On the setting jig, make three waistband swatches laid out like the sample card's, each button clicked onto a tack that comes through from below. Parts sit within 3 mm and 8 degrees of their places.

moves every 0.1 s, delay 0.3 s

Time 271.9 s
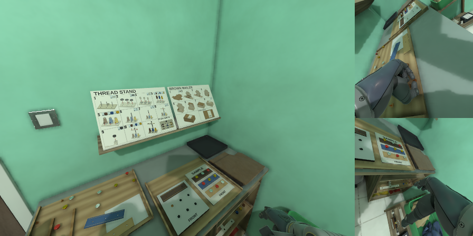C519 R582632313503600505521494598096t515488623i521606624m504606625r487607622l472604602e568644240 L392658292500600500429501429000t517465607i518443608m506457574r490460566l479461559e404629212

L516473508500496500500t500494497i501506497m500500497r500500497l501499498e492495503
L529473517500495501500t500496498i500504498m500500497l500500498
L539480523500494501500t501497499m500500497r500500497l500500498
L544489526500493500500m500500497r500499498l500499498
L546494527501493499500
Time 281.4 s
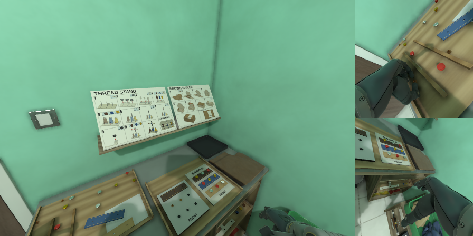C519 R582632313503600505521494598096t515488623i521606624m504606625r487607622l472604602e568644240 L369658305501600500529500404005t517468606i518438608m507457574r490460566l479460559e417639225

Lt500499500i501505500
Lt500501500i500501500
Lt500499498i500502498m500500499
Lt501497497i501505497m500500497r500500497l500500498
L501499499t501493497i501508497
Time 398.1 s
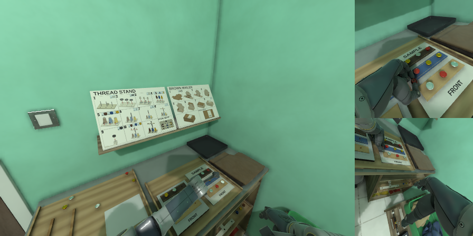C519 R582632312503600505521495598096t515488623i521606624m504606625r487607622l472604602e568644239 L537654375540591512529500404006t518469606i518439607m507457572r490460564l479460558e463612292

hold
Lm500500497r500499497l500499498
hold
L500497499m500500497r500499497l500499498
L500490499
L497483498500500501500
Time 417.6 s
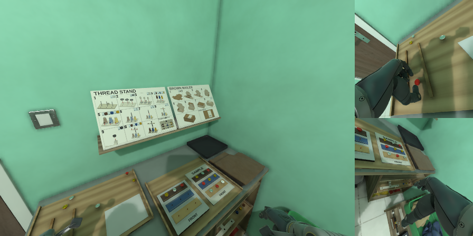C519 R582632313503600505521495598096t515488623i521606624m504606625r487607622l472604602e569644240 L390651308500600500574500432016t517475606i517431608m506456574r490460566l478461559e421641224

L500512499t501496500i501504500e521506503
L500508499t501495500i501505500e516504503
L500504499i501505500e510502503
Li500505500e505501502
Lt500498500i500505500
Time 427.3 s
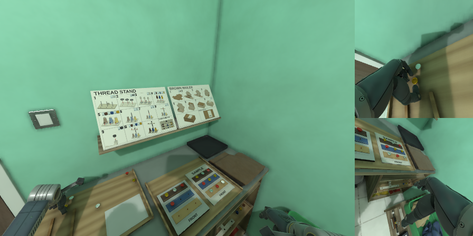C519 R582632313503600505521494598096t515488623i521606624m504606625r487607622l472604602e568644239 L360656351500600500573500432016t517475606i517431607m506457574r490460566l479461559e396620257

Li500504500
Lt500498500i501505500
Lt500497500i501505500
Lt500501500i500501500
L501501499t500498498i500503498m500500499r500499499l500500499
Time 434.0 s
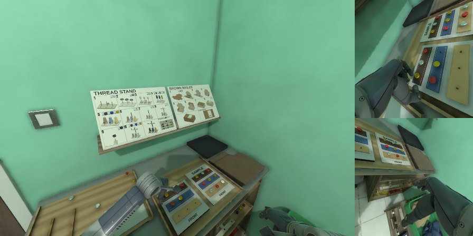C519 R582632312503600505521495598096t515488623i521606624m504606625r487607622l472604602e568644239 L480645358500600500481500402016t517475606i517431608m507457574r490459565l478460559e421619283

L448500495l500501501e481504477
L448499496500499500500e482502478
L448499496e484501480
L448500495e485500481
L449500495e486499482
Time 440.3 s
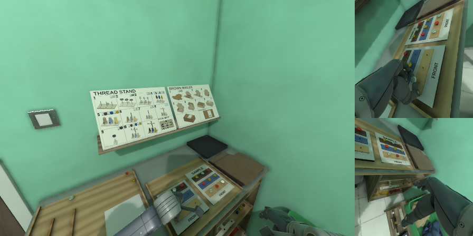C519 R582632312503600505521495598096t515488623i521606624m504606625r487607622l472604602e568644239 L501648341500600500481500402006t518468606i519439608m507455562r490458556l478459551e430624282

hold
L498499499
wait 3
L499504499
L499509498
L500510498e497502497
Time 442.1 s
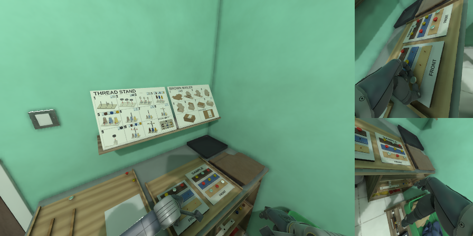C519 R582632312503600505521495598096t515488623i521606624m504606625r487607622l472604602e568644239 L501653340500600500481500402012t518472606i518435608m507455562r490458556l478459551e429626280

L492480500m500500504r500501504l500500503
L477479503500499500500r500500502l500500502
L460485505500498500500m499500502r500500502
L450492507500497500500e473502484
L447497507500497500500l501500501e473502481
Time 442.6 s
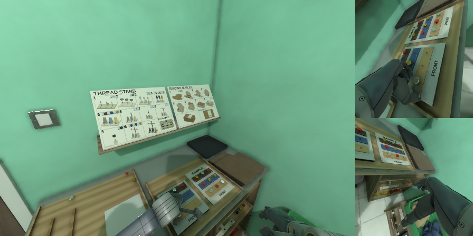C519 R582632312503600505521495598096t515488623i521606624m504606625r487607622l472604602e568644239 L500649340500600500481500402016t517475606i517431607m507457572r490460564l478460558e428625281

L447499507500498500500e476504479
L447499507500498500500e479503479
L447499508500498500500e481501480
L446500508500498500500e483500481
L446500507500498500500e484499483
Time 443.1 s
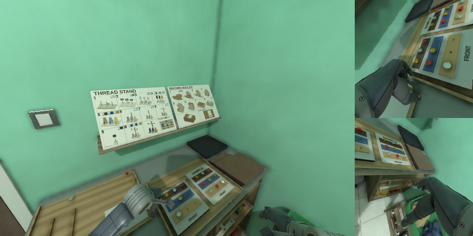C519 R582632313503600505521495598096t515488623i521606624m504606625r487607622l472604602e569644239 L474645344500600500486500401016t517475606i517431607m506457574r490460566l479461559e415626272

L447500507500497501500e485498486
L447499508500497501500e486496488
L447499508500498500500e487494490
L447499508500498500500e487493492
L447500507500497500500e487493494
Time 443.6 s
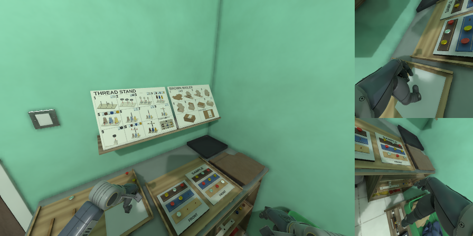C519 R582632313503600505521495598096t515488623i521606624m504606625r487607622l472604602e569644240 L444645349500600500490500401016t517475606i517431607m506457574r490460566l479461559e405626261

L447499507e488491496
L448499507500498500500e488490498
L447499508501497501500e488488501
L447499508501497501500
L447499507500498500500
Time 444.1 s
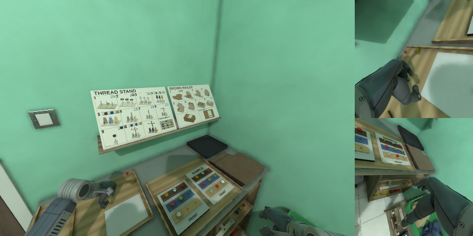C519 R582632313503600505521495598096t515488623i521606624m504606625r487607622l472604602e569644239 L414645354501600500494500400016t517475606i517431607m506457574r490460566l479461559e398622257

L448499507500498500500
L448499507500498500500
L448500507501497501500
L450503507501497501500
L456507507500498500500e495477517
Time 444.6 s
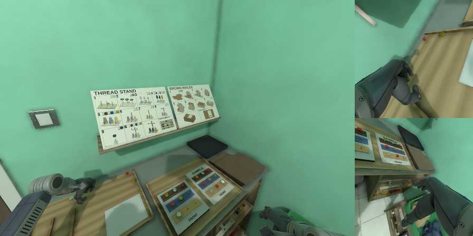C519 R582632313503600505521494598096t515488623i521606624m504606625r487607622l472604602e569644239 L384645359501600500499500400016t517475606i517431607m506457574r490460566l479461559e392615259

L469512504500498500500
L483515501500498501500
L493511500
hold
hold
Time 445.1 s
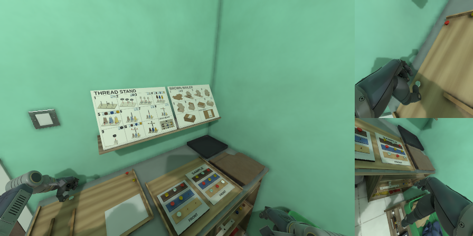C519 R582632312503600505521494598096t515488623i521606624m504606625r487607622l472604602e569644239 L359648363501600500503500400016t517475606i517431607m506457574r490460566l479461559e390604267

hold
hold
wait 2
L502499499
hold
hold
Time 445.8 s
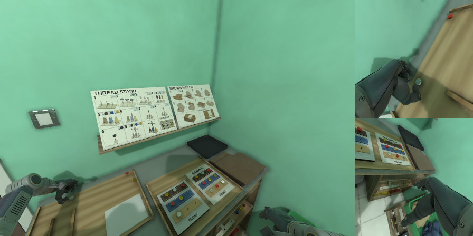C519 R582632312503600505521494598096t515488623i521606624m504606625r487607622l472604602e569643239 L357651363500600500504500400016t517475606i517431607m506457574r490460566l479461559e390604268

hold
L502505499
L503512498
L503514498
L501511499t500496500i500504500
L501507499t500495500
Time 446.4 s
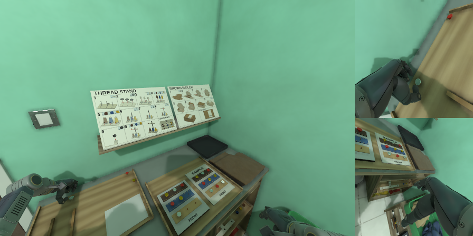C519 R582632312503600505521494598096t515488623i521606624m504606625r487607622l472604602e569644239 L357651363500600500504500400016t517475606i517431607m506457574r490460566l479461559e390605268

L501503499i500504500
Li500504500
Lt500499500i500504500
Lt500498500i500504500
Lt500498500i500504500
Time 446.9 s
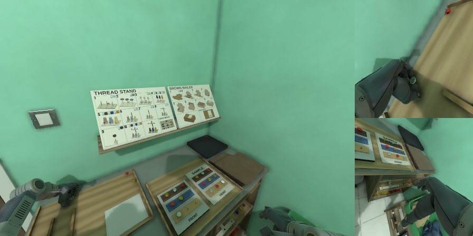C519 R582632312503600505521494598096t515488623i521606624m504606625r487607622l472604602e569643239 L358658363500600500504500400010t517471606i517434607m506457574r490460566l479461559e392607268

Lt500497500i500504500
Lt500501500i500501500
L501499498t501498498i501503498m500500498r500500498l500500499
L501490498t501495497i501506497m501500497r500500497l500500497
L504479499m501500497
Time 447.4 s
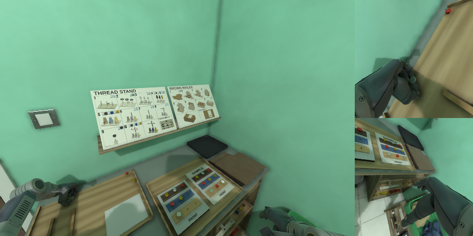C519 R582632312503600505521494598096t515488623i521606624m504606625r487607622l472604602e569644239 L358658363500600500504500400007t517469606i518437608m506457574r490460566l479461559e392606268

L518472499501501500500t501494498i501506498m500500497r500500497l501500497
L533472498500502500500m500500497r500500497
L544480497500502500500i501506498m500500497l501499498e500510489
L551488497500502500500t500494498m500500497r500500497l500500498e503512490
L553493497500502500500m500500497l500500498e507514493
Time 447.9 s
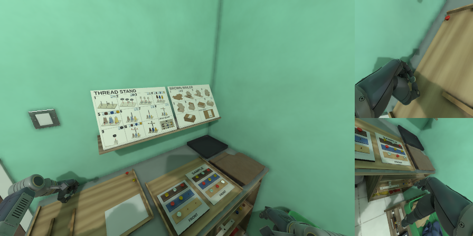C519 R582632312503600505521495598096t515488623i521606624m504606625r487607622l472604602e569643239 L361650363500600500503500400005t518468605i518438607m507457571r490460563l479460556e391607266

L553496497500502500500e508513496
L554499497500502499500m500500497r500499498l500499498
L554499497500503499500
L553499497
L553499497499502500500i501507497m500499499r500499499l500499499
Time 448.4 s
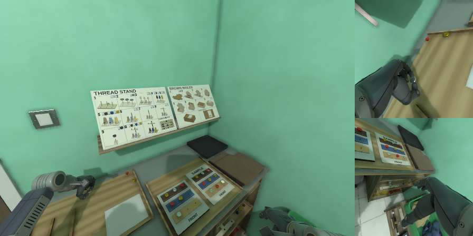C519 R582632312503600505521495598096t515488623i521606624m504606625r487607622l472604602e569644239 L388644361499600500500500400005t517468606i518438607m506457566r490460559l479460553e393614261

L553499497500502500500e510505508
L553500497500502500500e510504509
L553499497500503499500m500499499r499499499e512504511
L553499496e513503513
L553500496500502500500e514501515
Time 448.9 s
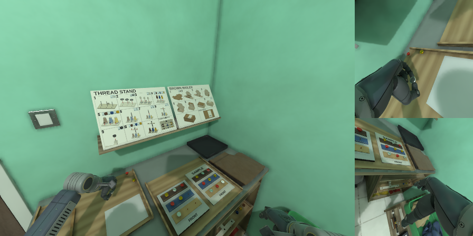C519 R582632312503600505521495598096t515488623i521606624m504606625r487607622l472604602e569644239 L418644360500600500496500400005t517468606i518439607m506456563r490458557l478458551e399620263

L553500497500502500500
L553499497500502500500
L553499497500502500500
L553499497500502500500e519496521
L552499497500502500500e520494522
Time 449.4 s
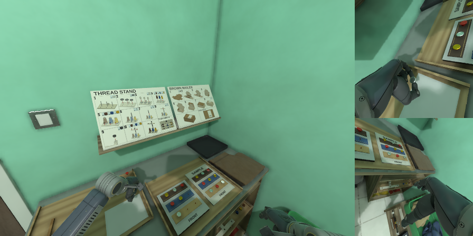C519 R582632312503600505521494598096t515488623i521606624m504606625r487607622l472604602e568644239 L448644359500600500492500400006t517468606i518439607m506455562r490458556l478458551e407621270

L552499497500502500500e523494522
L552500496500502500500e526494521
L553499496501502499500e529492520
L553499497501502499500
L552499497500502500500
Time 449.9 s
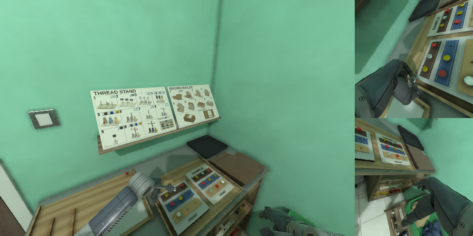C519 R582632312503600505521495598096t515488623i521606624m504606625r487607622l472604602e568644239 L478644357500600500488500401006t517468606i518439607m506455562r490458556l478458551e418619282

L551499497500502500500
L550501497501502500500
L546503497501502499500e532489511
L532508497500502499500
L517513498500502500500
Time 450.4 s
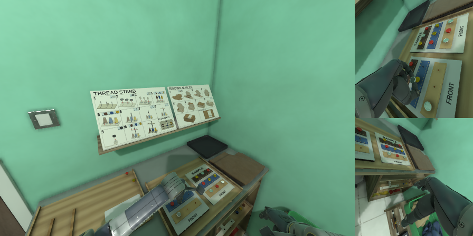C519 R582632312503600505521495598096t515488623i521606624m504606625r487607622l472604602e568644239 L507644356500600500484500401006t517468606i518439607m506455562r490458556l478458551e437614292

L507509499
hold
L499500499
hold
hold
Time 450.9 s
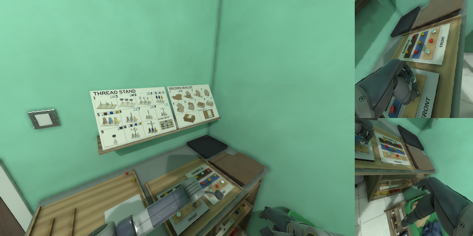C519 R582632312503600505521495598096t515488623i521606624m504606625r487607622l472604602e568644239 L523649355500600500481500402006t517468606i518439607m506455562r490458556l478458551e448612295

hold
L498499499
L497499499
hold
hold
hold
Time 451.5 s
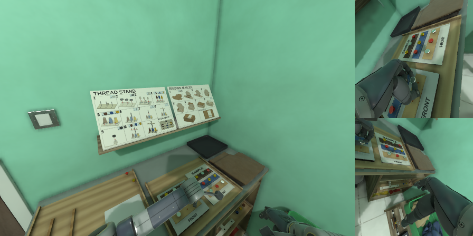C519 R582632312503600505521495598096t515488623i521606624m504606625r487607622l472604602e568644239 L523649355500600500481500402006t517468606i518439607m506455562r490458556l478458551e447612295

L501504497
L501508497
L500509498
L500507498t501495498i501505498
L500504499t500498499i500502499
L499502499t500501500i500499500
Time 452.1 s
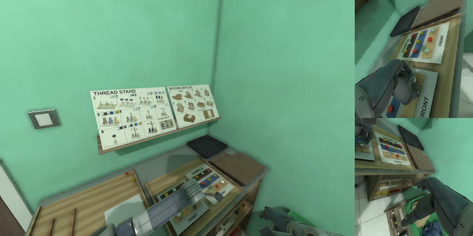C519 R582632312503600505521495598096t515488623i521606624m504606625r487607622l472604602e568644239 L523651355500600500481500402006t517468606i518439607m506455562r490458556l478458551e447613294

L499501499t500502500i500498500
Lt500504501i500497500
Lt500505501i500496499
Lt499505500i499496500m500501505r500500503l501502502
Lm500502507r500501504l501503503
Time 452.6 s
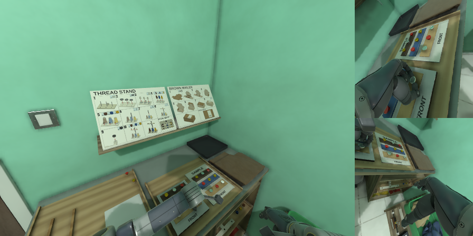C519 R582632312503600505521495598096t515488623i521606624m504606625r487607622l472604602e568644239 L523653354500600500481500402007t517468606i518437608m506455562r490458556l478458551e447614293

L499498499t500501500m500501509r500500505l500501504
L497489500500498500500i500499500m500500506r500500504l500501503
L492479502500496500500m500500504r500500504
L478479508500493500500m500500502r500500502l501500502
L462485514500490500500m500500502r500500502l501500502e481497502
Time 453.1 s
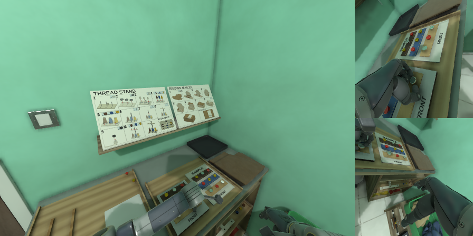C519 R582632312503600505521495598096t515488623i521606624m504606625r487607622l472604602e568644239 L523653354500600500481500402015t517475606i517432608m506457569r490458560l478461554e447614293

L452492517500489500500e476499499
L449497518500489500500l500500502e476502496
L449499519500489500500r500501501e478502495
L449499519500489500500e479501496
L449499519500488500500e481500496
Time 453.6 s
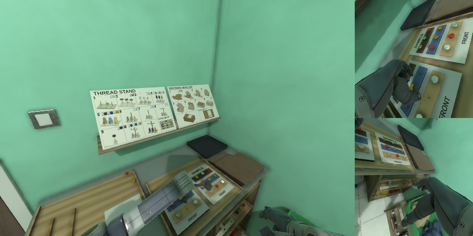C519 R582632312503600505521495598096t515488623i521606624m504606625r487607622l472604602e568644239 L508645360500600500496500400015t517475607i517431607m506457574r490458564l479461558e440612294

L449500519500488500500r500501501e483499497
L449500519500489500500e484497497
L449499519500489500500e486496498
L450499519501489501500e488494500
L450499519501489501500
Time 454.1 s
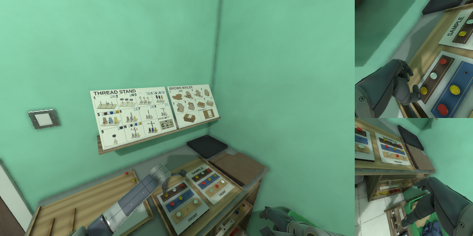C519 R582632312503600505521495598096t515488623i521606624m504606625r487607622l472604602e568643239 L480645372500600500518500402015t517475607i517431607m506457574r490459566l478461559e429612292

L449499519500489500500
L450500519500489500500
L452502518501488500500
L456506516501489500500
L469512511500490500500
